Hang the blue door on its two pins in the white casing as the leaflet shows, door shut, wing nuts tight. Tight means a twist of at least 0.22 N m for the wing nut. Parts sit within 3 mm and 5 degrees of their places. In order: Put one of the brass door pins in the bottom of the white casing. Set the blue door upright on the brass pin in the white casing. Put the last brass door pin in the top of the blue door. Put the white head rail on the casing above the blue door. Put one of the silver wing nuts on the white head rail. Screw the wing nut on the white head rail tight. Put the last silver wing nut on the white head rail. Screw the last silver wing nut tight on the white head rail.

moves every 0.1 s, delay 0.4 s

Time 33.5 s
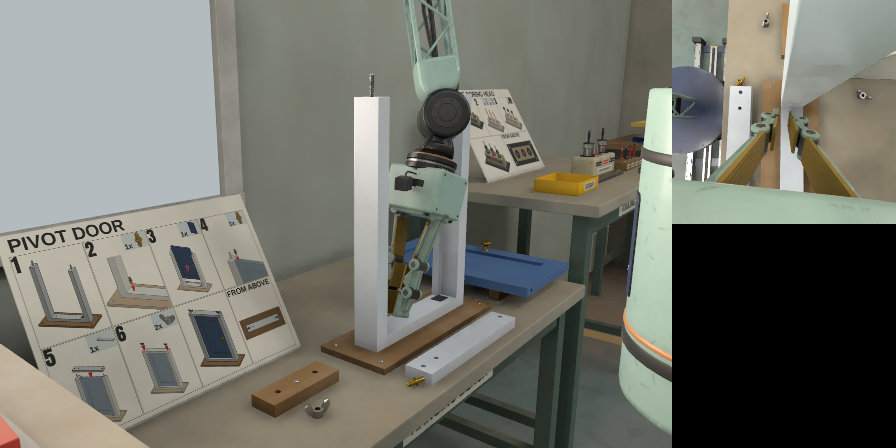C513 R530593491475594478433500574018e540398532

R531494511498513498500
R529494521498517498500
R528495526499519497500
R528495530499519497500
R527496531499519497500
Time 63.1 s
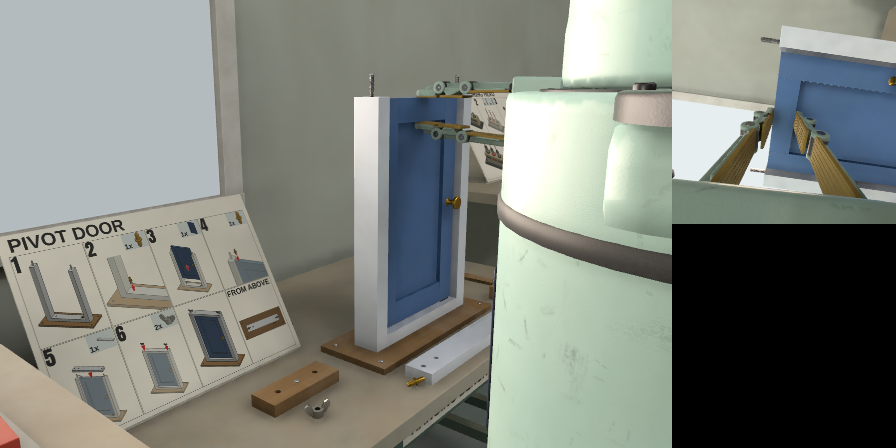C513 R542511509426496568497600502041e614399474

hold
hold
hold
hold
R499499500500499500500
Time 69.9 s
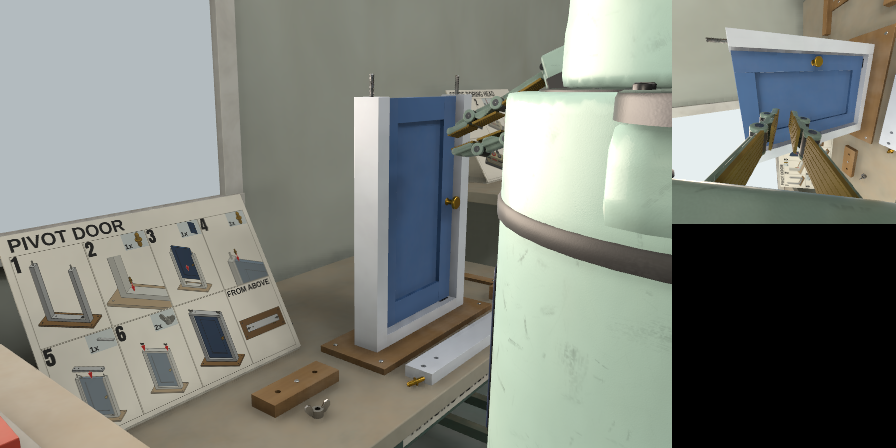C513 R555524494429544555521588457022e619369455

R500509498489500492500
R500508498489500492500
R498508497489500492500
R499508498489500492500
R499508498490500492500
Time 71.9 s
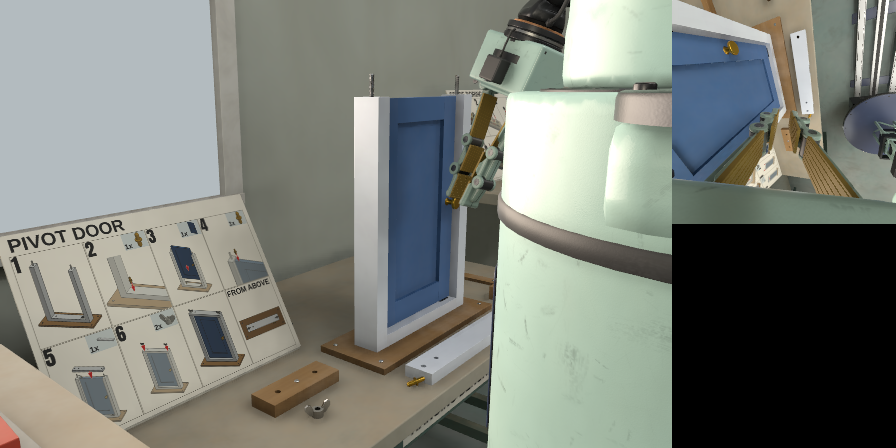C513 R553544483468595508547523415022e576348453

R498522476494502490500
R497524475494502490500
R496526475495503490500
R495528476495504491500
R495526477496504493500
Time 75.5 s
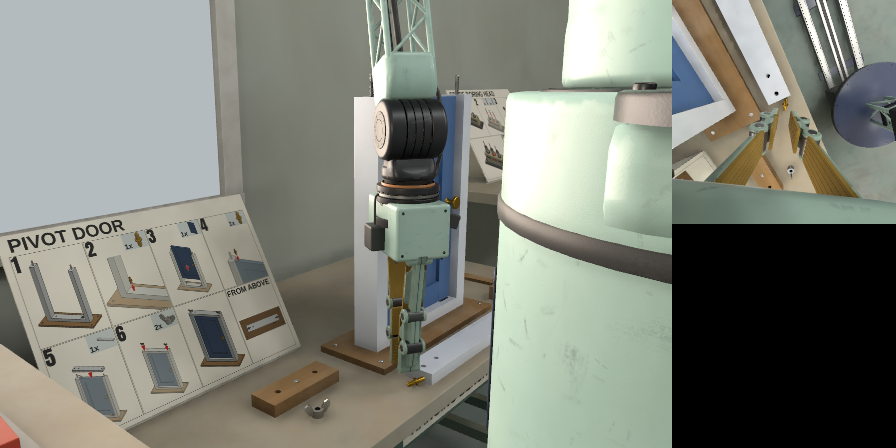C513 R526601457500600500528500404022e520401483

R500513500
R500511500
R500508500
R500505500
hold
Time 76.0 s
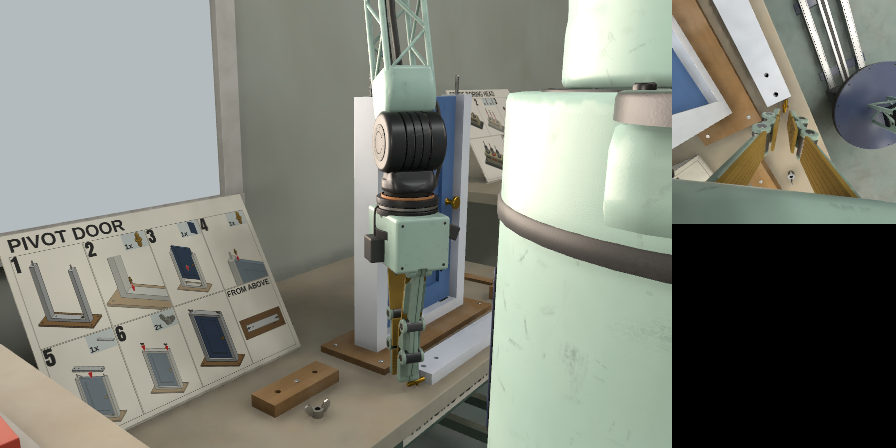C513 R526606457500600500528500404016e519408485

hold
R500500500500500500484
hold
hold
hold
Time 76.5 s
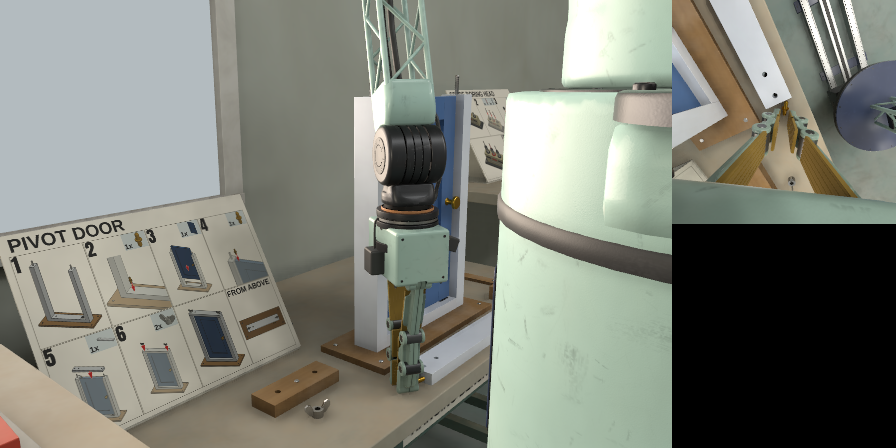C513 R526610457500600500528500404016e519411486

hold
hold
hold
hold
R495500499
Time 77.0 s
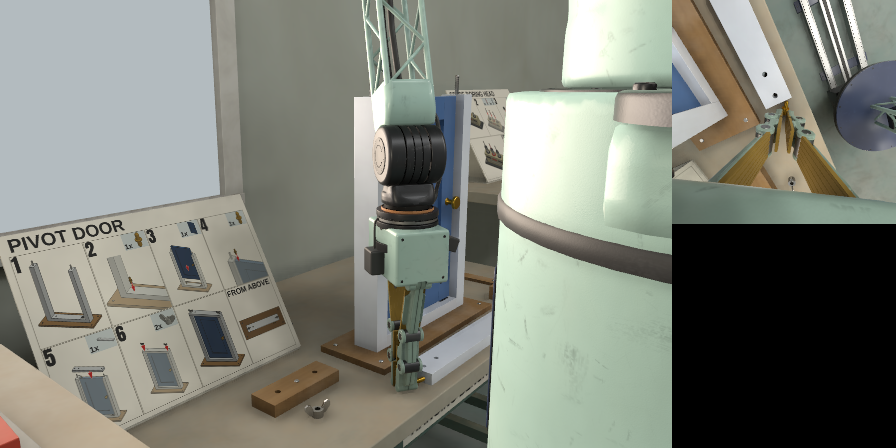C513 R526610457500600500528500404006e519411486

R490499497
R484499495
R481500494
R482500495
R486500496500500501515
hold
R498500499
R500500500
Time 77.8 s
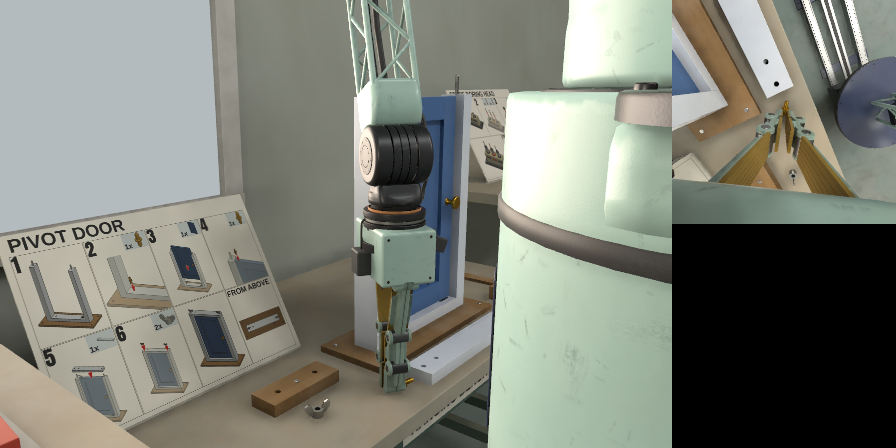C513 R519610455500600500528500404006e509411483

hold
R500500500500500500500
R501500500
R504500501
R509500503
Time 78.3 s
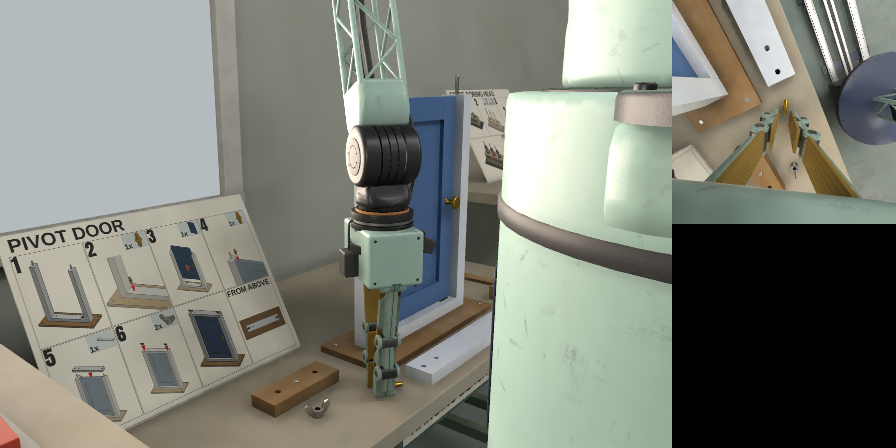C513 R516609454500600500528500404022e508411482

R516499505
R520498506
R518498505
R512499504
R506500502
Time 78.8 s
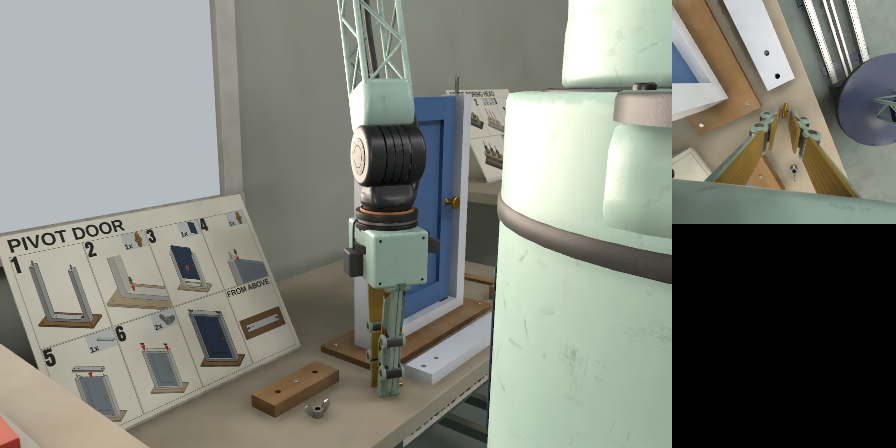C513 R520609455500600500528500404022e512410484

hold
hold
R500500500
R500500500500500500494
R501501500
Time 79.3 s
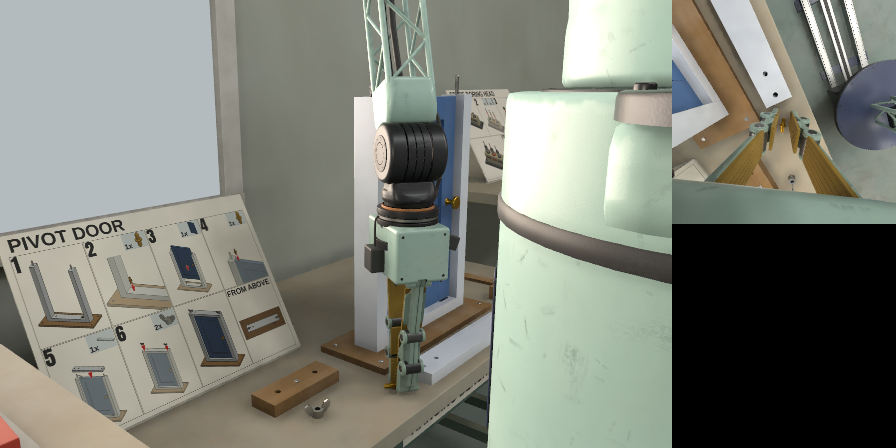C513 R526609457499600500528500404022e520410485

R502501500500500499500
hold
hold
hold
R500500501500500500484
hold
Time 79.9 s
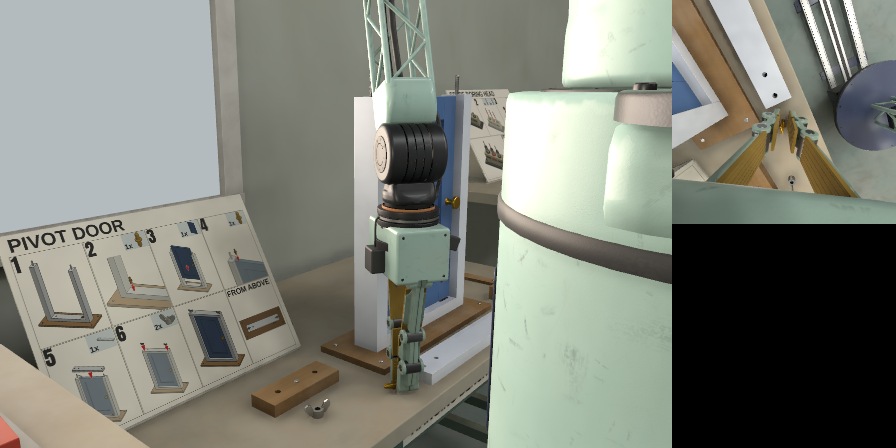C513 R526609457500600500528500404016e519410485

R500500500
hold
hold
hold
R500493500
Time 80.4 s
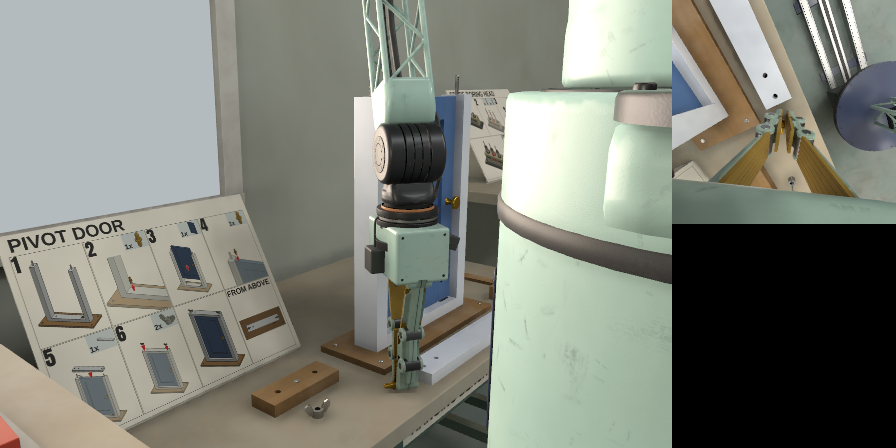C513 R526609457500600500528500404007e519410485

R501484501
R504476504502496501500
R509474508504491503500
R512474513507488505500
R514475515508486506500
R513476516509485507500
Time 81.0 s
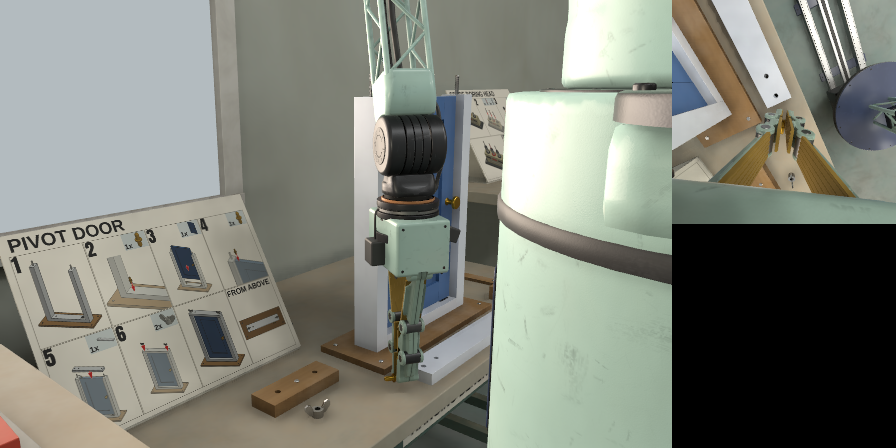C513 R527603457500600501530501404006e521404484

R512475515510484507500
R510474515511484507500
R509473515512485506500
R508473515512485506500
R506473516512485506500
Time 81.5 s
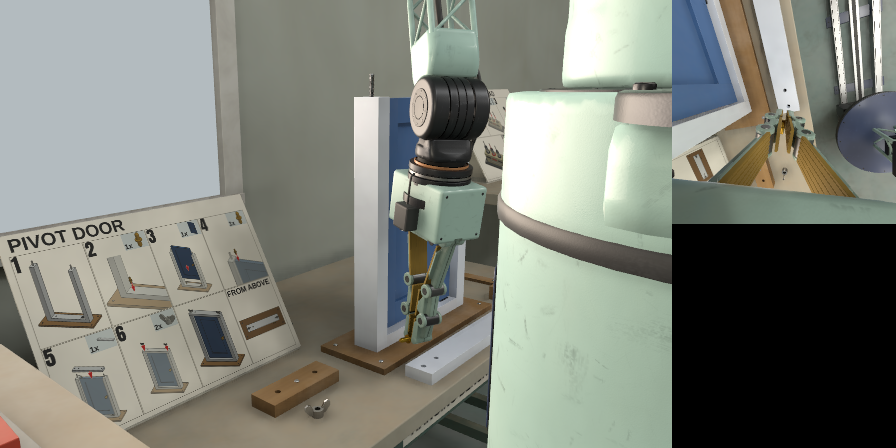C513 R533591464490599513549516414006e535395483

R506473515512484506500
R506473516513484506500
R507472515513485505500
R506473515514485505500
R506473514514485504500
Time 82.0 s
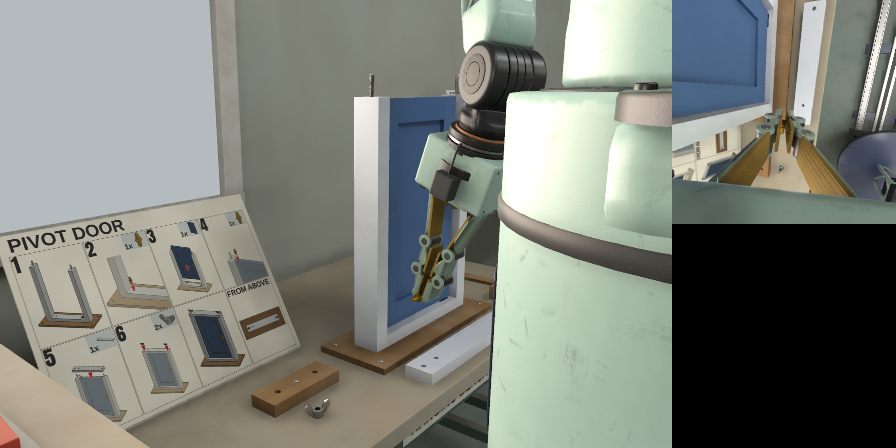C513 R537577471477593527568536436006e555385480

R506474513515486505500
R506474511515486505500
R507473511515486505500
R506472509515486504500
R506472507516487505500
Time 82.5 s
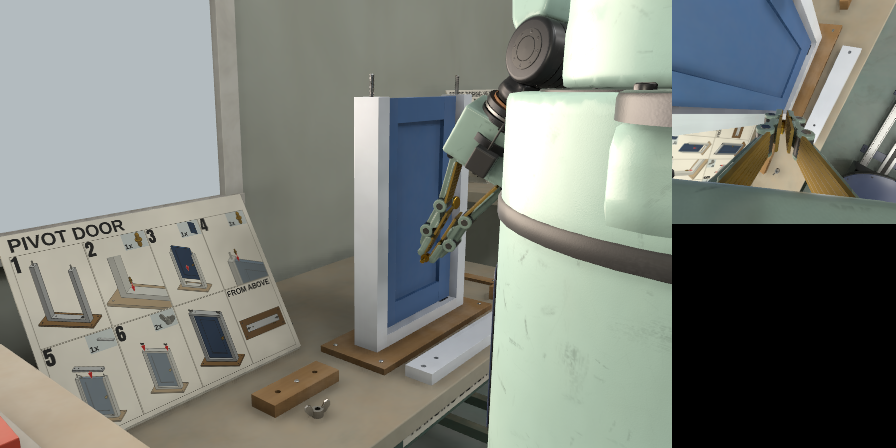C513 R540561479461583540580552470006e578377473

R506473505516487505500
R505472504517487505500
R504471502517488505500
R504470501517488506500
R503468500517488506500
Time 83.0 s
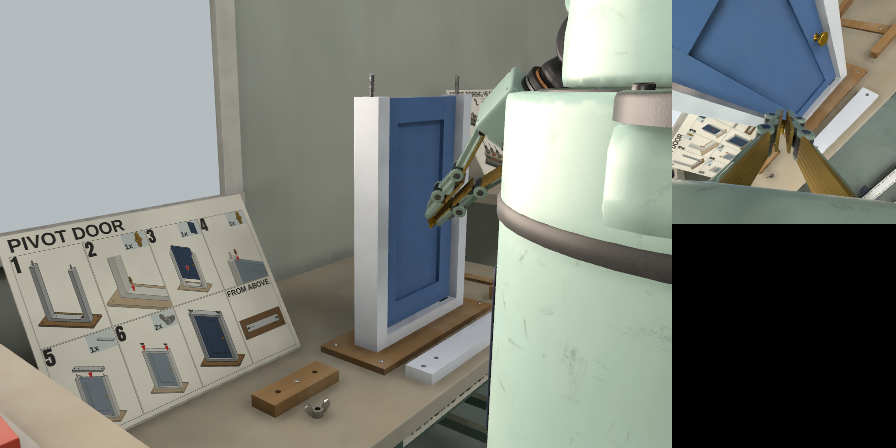C513 R544547484447569550581559504006e596374467

R503468499518488506500
R501468498518489505500
R501467498518490506500
R500467498518490506500
R499467499519490505500
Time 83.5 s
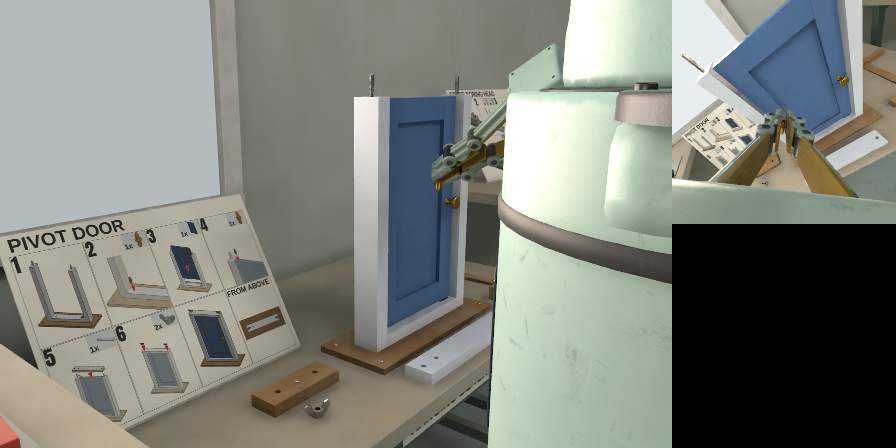C513 R545531484433550554573557538006e612373461

R498467499519490505500
R496468500519490504500
R496468501519490504500
R494469502519491503500
R493470502519491503500
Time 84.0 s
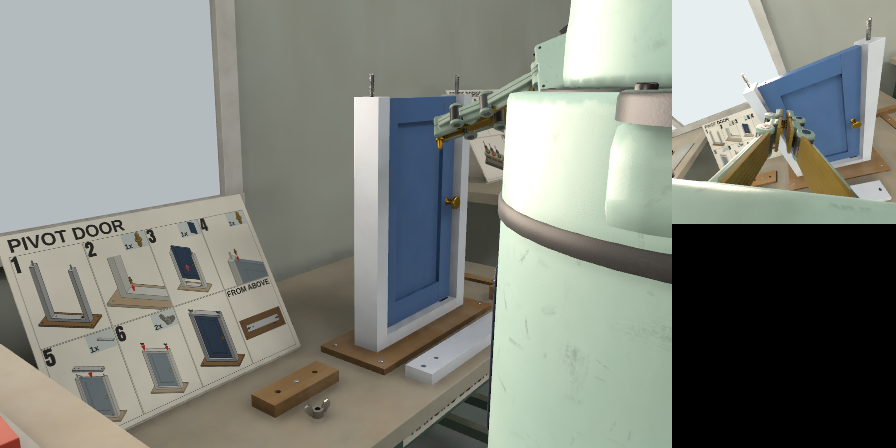C513 R545515483422532554563546563006e621372456

R492471503519491502500
R489473505518491502500
R487476506517492502500
R482482510514494502500
R477489514511496502500
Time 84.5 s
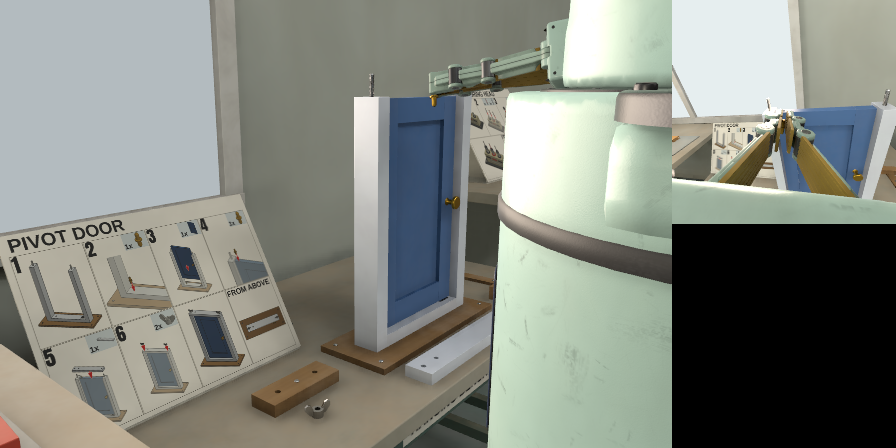C513 R542497484412512547548520585006e622370454

R473499517507497502500
R473507517
R478513513501501501500
R484515509
R492513504
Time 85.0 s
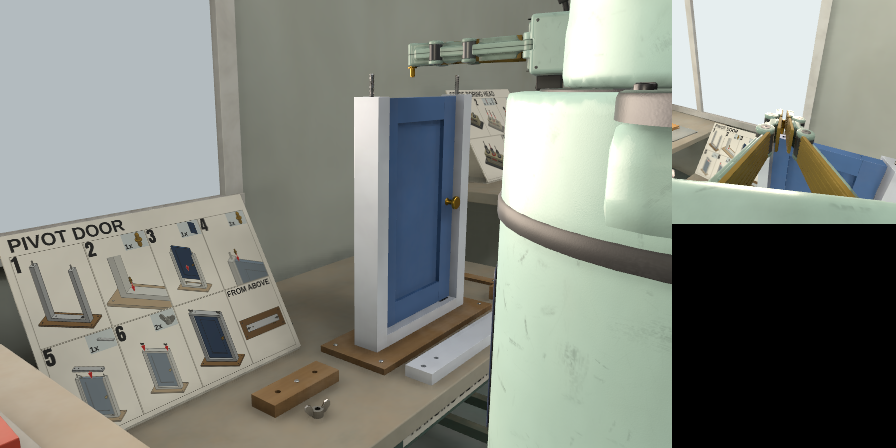C513 R534489488408502538538502592006e614369457

R497510501
R499505500
R500502500
hold
hold
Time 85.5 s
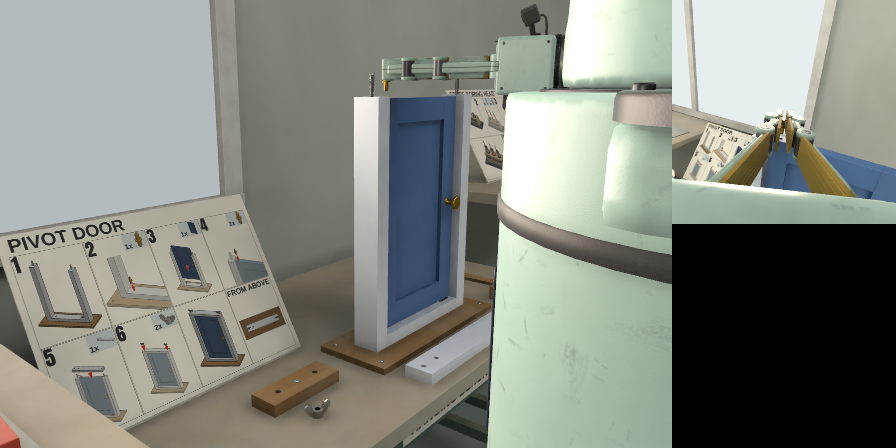C513 R525495493408500538538500592006e605378467

hold
R500502501
R500504501
R500505501
R500506500
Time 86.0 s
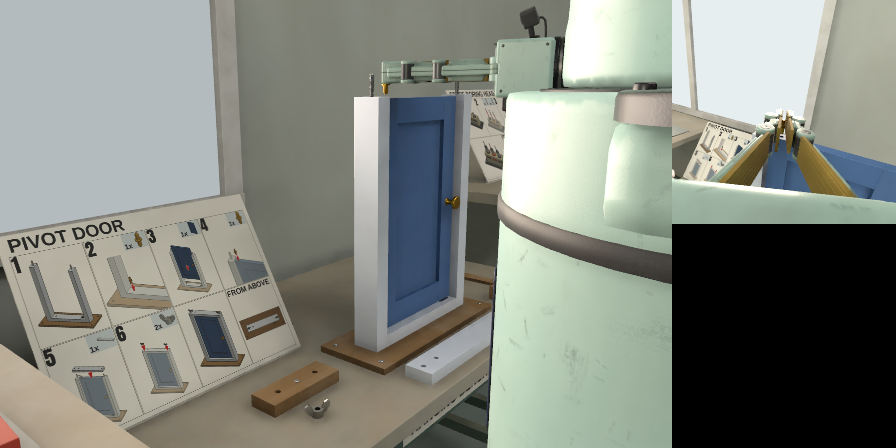C513 R525496493408500538538501592006e605378467

R500506500
R500506500
R500505500
R500506500
R500506500
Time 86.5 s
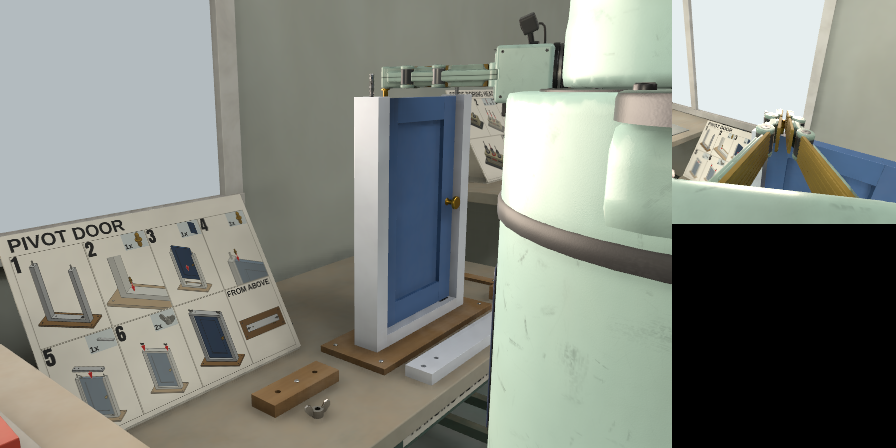C513 R525499494408500538538501592006e606380468

hold
hold
hold
R500501500500500500515
R500501500500500500510
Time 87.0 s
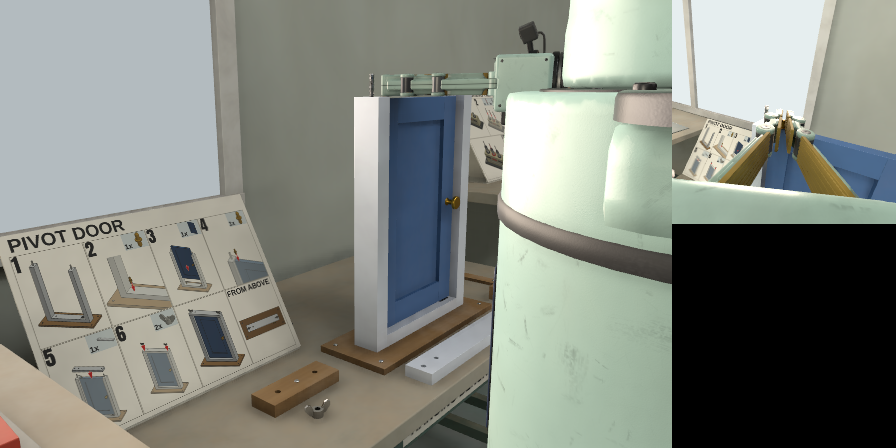C513 R525501494408500538538501592006e606383469

hold
hold
hold
hold
hold
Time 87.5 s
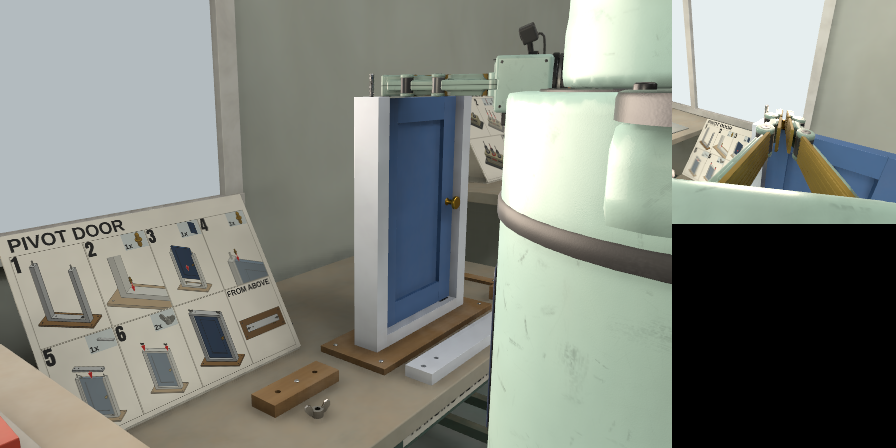C513 R525501494408500538538501592015e606383470

hold
R504499498
R509498496
R520497492
R528499489499500500500
R531504489497502499500
R529510491495504498540
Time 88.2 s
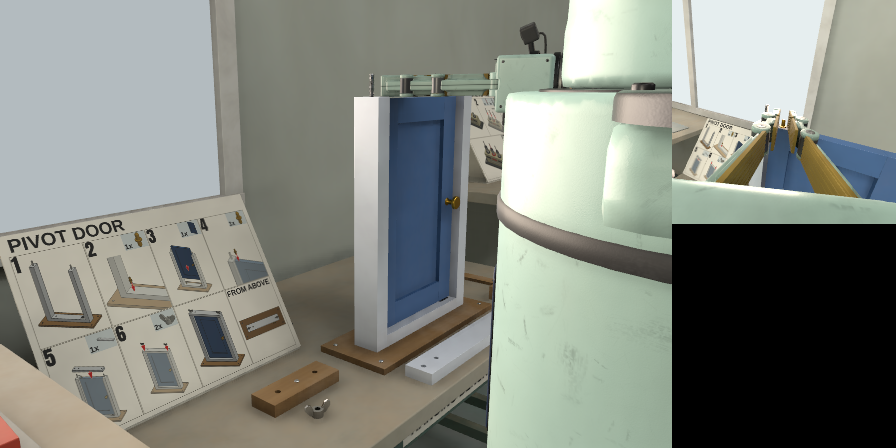C513 R527501493408500538538500592017e608383469

R524518495492507498540
R521524498489509497540
R516529501487511496540
R513531502486512495528
R513533503485512494500
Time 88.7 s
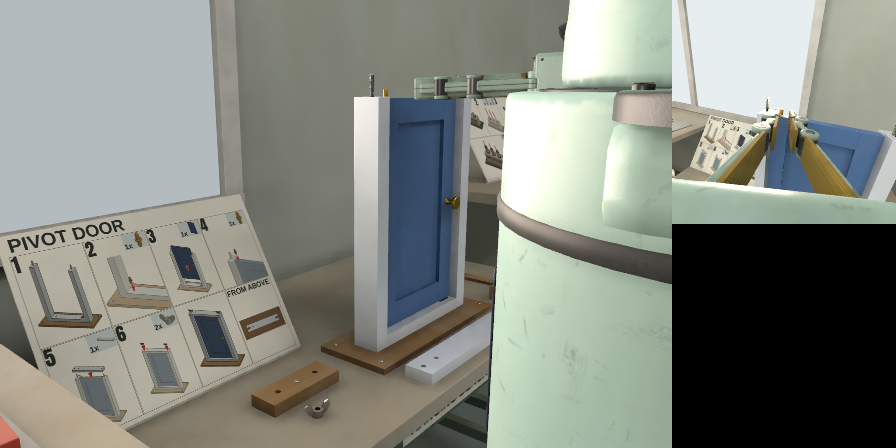C513 R541504488411505544545506589021e623383462

R513533503485512494500
R513532504485513494500
R512533506486513494500
R511532506486513494500
R511532506485514494500
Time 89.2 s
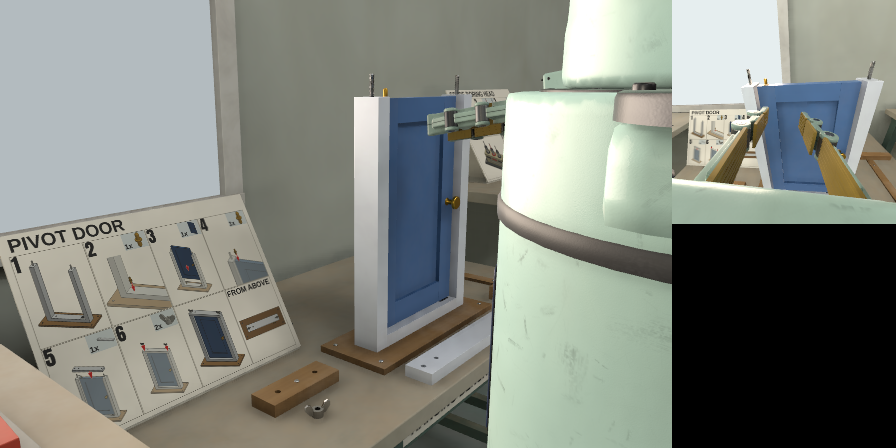C513 R549521489422522559563523575062e627387462

R510532506485514493500
R509532506486514493500
R507530506486514493500
R506530506486515493500
R505529505486515493500
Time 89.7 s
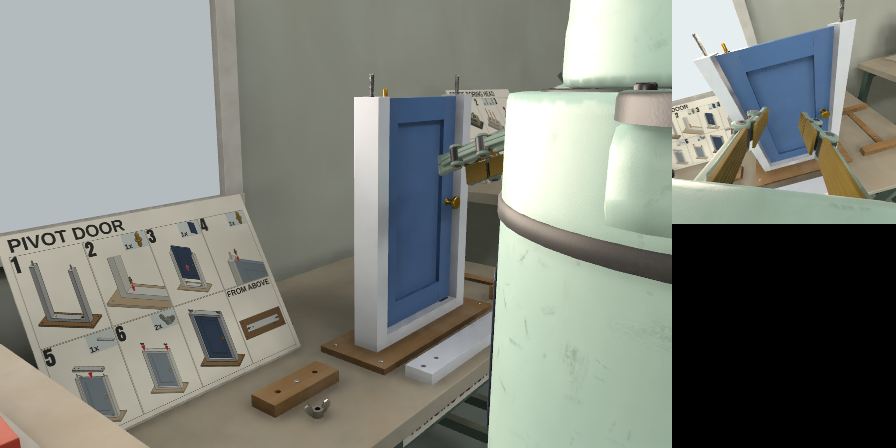C513 R554536492437540566578533554062e624389465

R504529503486515493500
R503527502486515492500
R502526501486516492500
R501526500487517492500
R501526499488517492500
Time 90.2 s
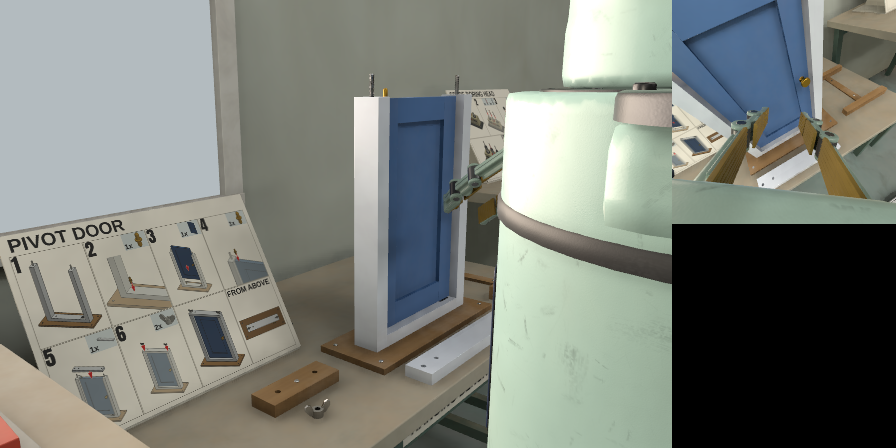C513 R559554494459562567591535523062e606389473

R501526498488517492500
R501525498489517492500
R501524497490517492500
R501525497490517491500
R500525497490518491500
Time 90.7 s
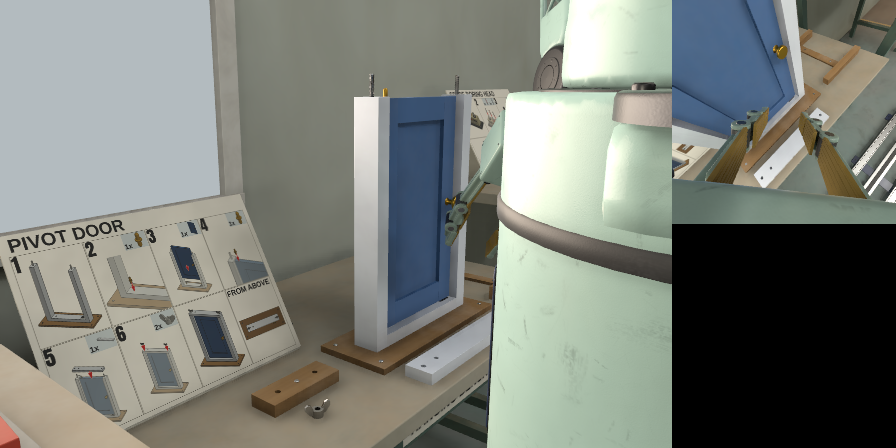C513 R560566494480577561595529494062e586389478

R497526497491518491500
R495526496492519491500
R493527494492518492500
R489528494493518493500
R489529494494516494500
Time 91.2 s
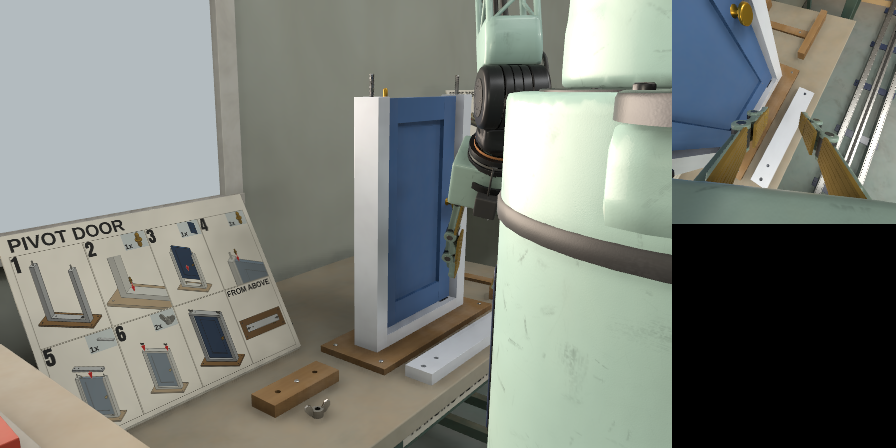C513 R561580492504587549591516463062e560392483

R490527496495511496500
R495521498497506497500
R498512499
hold
R500500500
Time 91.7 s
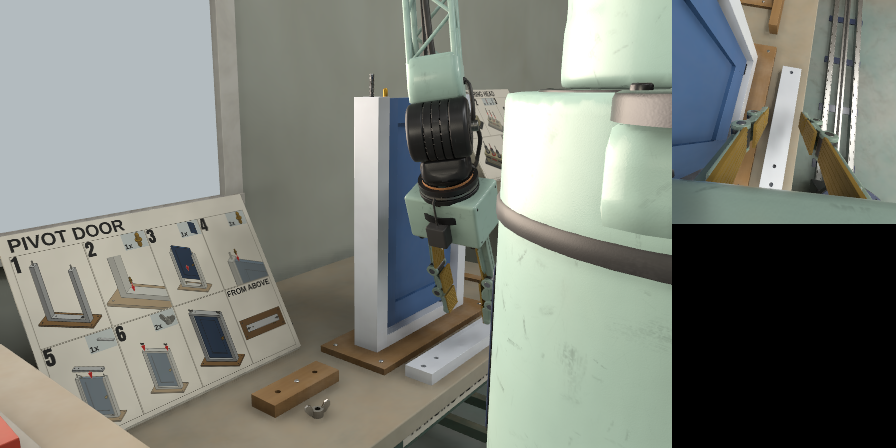C513 R557595489525591534577503437062e534401485

hold
hold
hold
R500504500500500500497
R500510499
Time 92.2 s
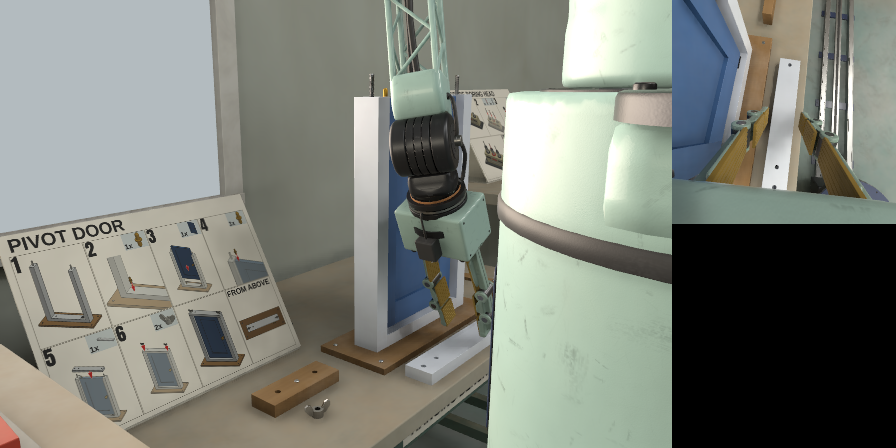C513 R556599489528591532575500434062e528407486

R500516499
R499517500
R500515501
R500511500
R500505500
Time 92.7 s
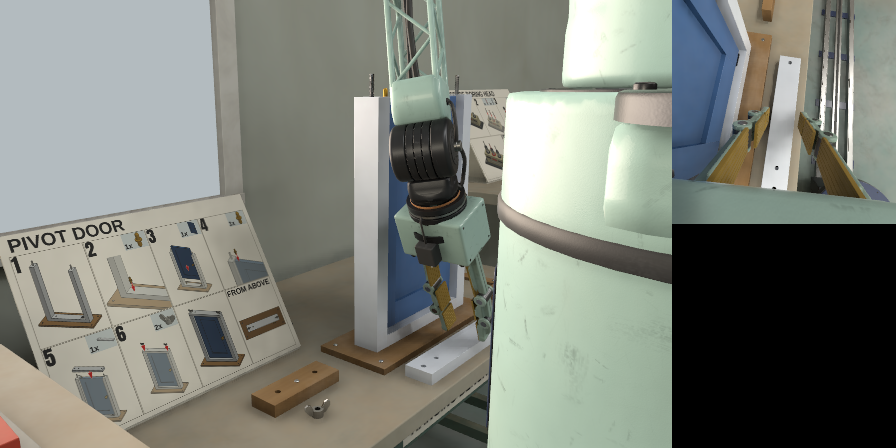C513 R556602489528591531575500434059e528409487

hold
hold
R500500500500500500460
R500501500500500500460
R500501500500500500460
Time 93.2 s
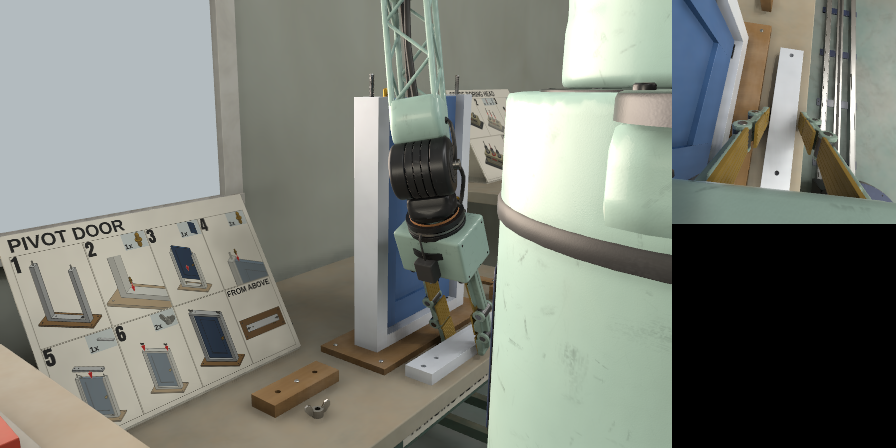C513 R556607489528591532575500434059e527416489

R500500500500500500460
R500500500500500500490
R500500500500500500490
R500500500500500500490
hold
hold
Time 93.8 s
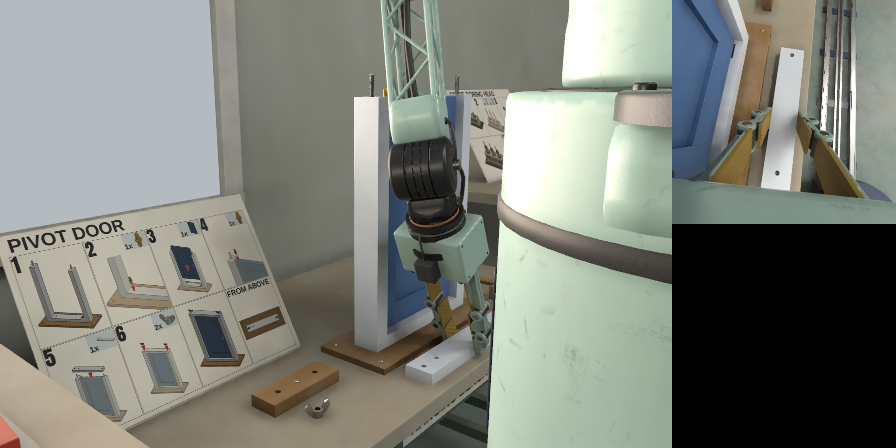C513 R556608489528591532575500434049e527416489

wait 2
R500492500
R500483500
R500468500
R501456501
R502447502
R502444502
R502443502
R502442502
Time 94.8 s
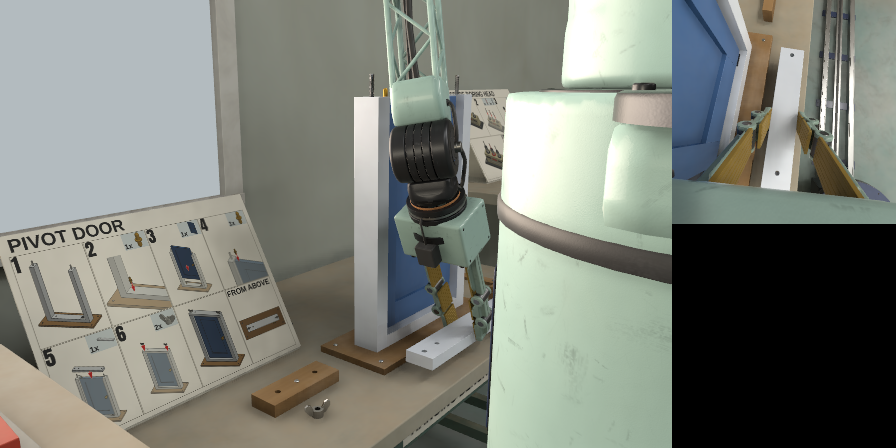C513 R556596489527591532575500434049e529404485

R502443502
R502443503
R502443502
R502442502500500499500
R502442503
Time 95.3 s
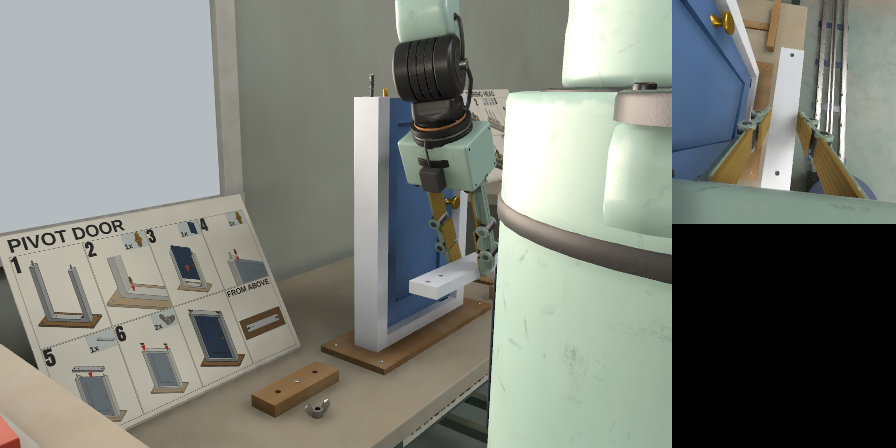C513 R557566490527591532575501434049e533372470

R502443503
R502445503
R501446502
R501449503
R501452503
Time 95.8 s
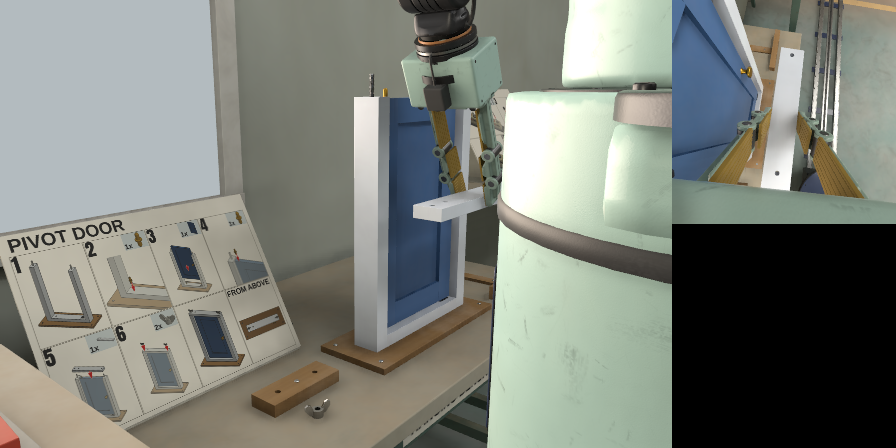C513 R558537491527591532576500435049e537343448

R501456503
R501457502
R498459504
R494461508
R488463513
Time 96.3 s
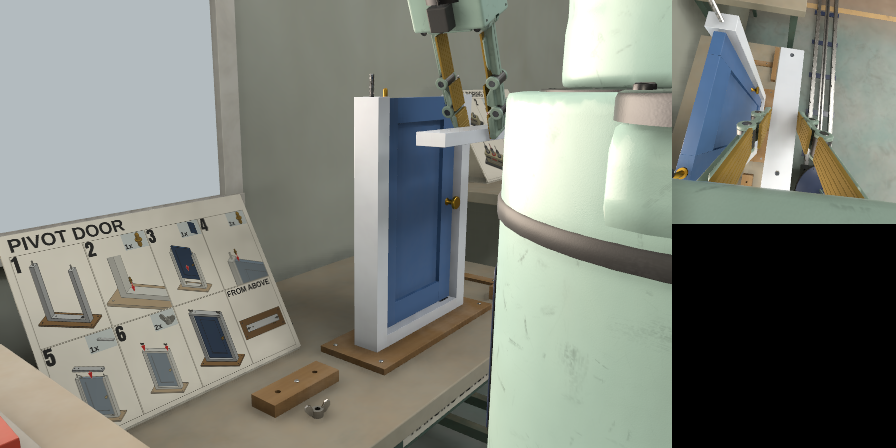C513 R558511492527591532576500435049e542323424

R482464517
R475468521
R471475524501499500500
R470485526
R471494526501499501500
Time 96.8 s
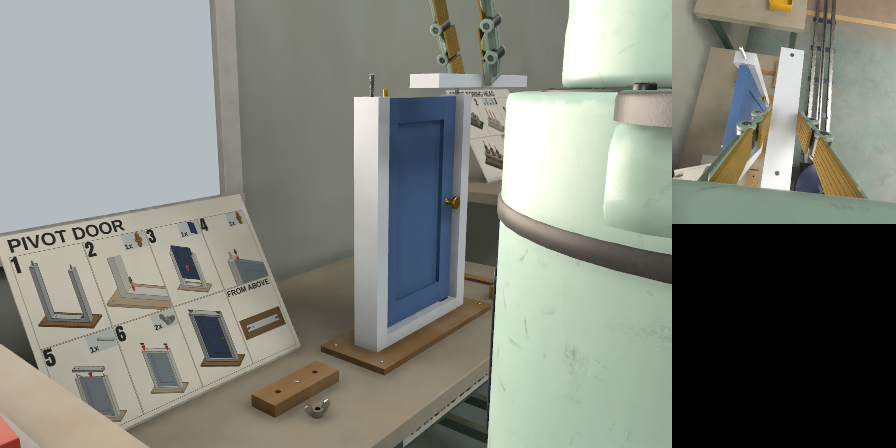C513 R554490497528591531575500434049e542314408

R475502523
R479506518
R487508511
R494508505
hold
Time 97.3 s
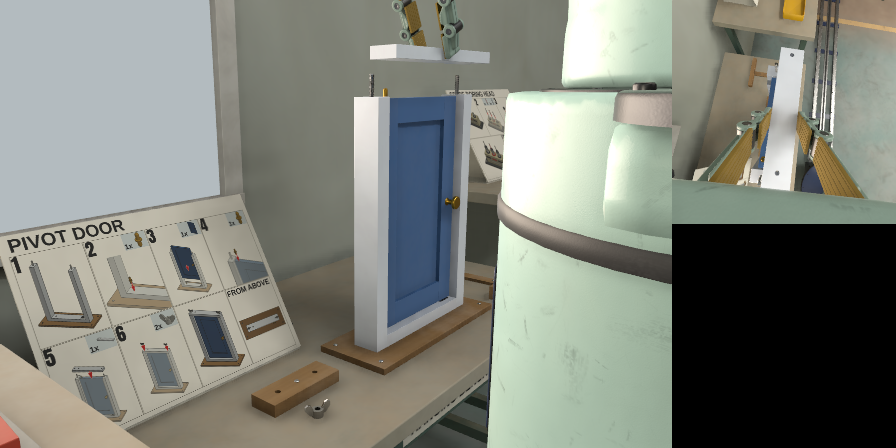C513 R539484509528591531576499435049e535316411

hold
hold
hold
R500500501
R500501501
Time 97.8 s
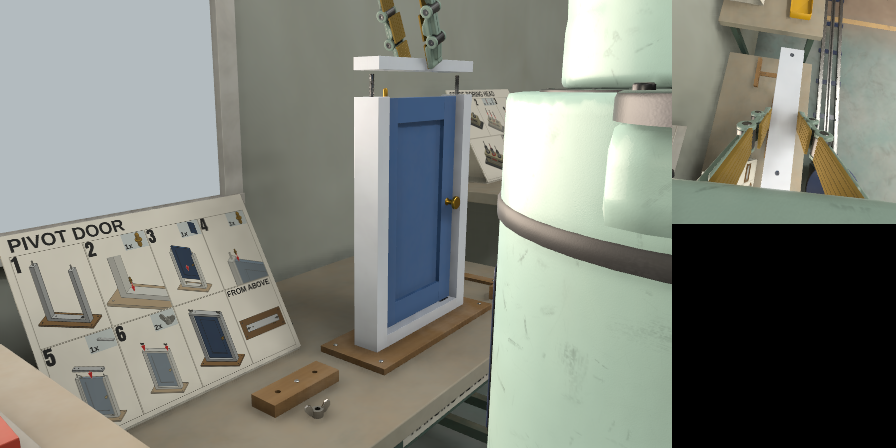C513 R536487512527591532576501435049e533318414

R500503501499501499500
R500505500
R499505500
R500505499
R500506499
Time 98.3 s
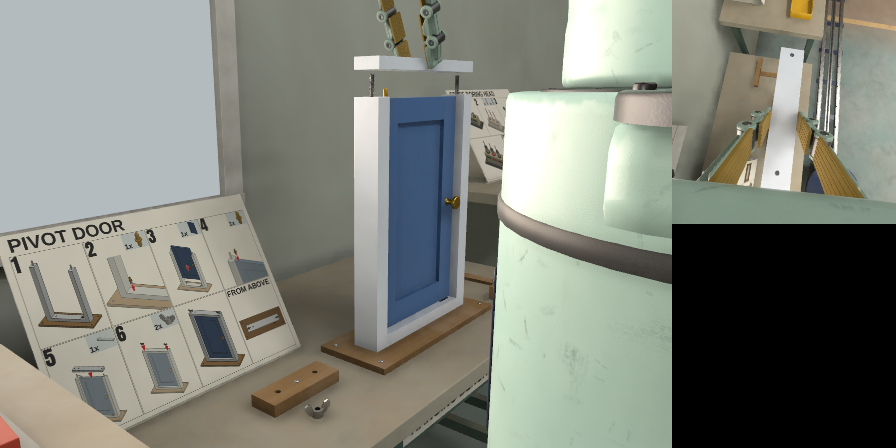C513 R536487513527591532576500435049e533318415

R500507500
R500506500
R500505500
R500505500
R500505500
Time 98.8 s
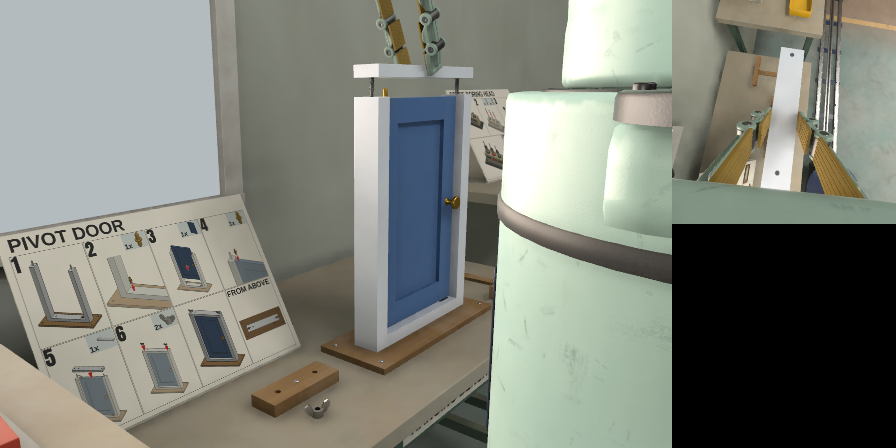C513 R536491512528591531576499435049e532320417

R500505500
R500506500
R500505500
R500506500
R500505500
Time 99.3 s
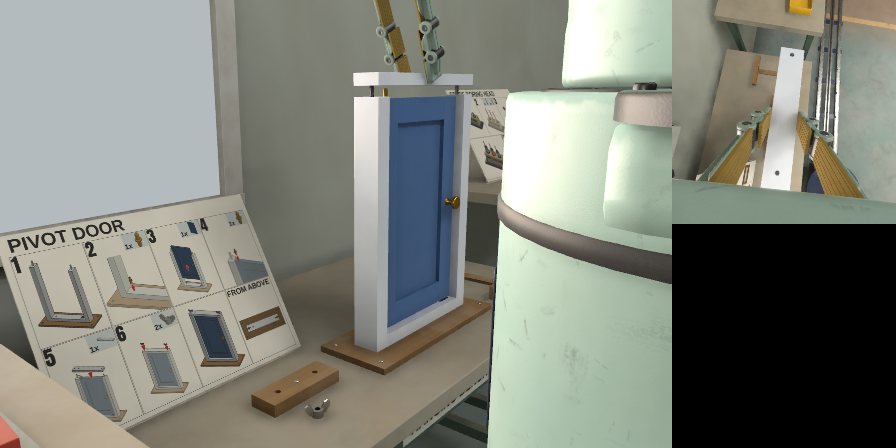C513 R536494513528591531576499434049e531321419

R500506500
R500505500
R500504500
hold
hold
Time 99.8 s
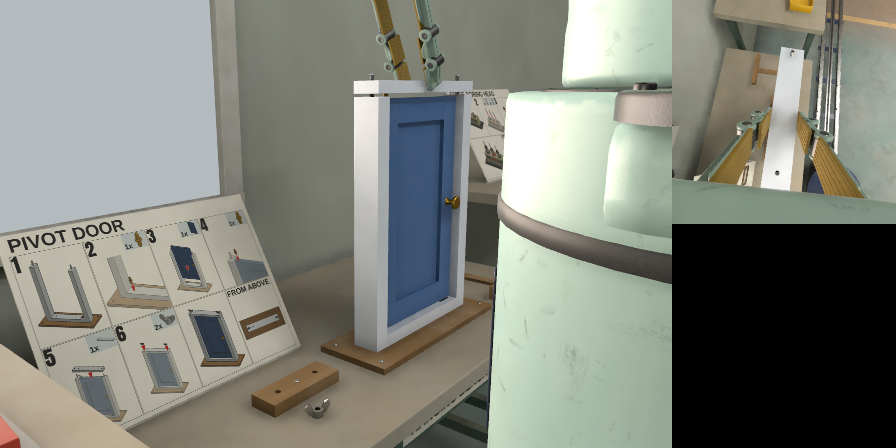C513 R536497513528591531576499435049e531323421

R500500500
hold
hold
hold
hold
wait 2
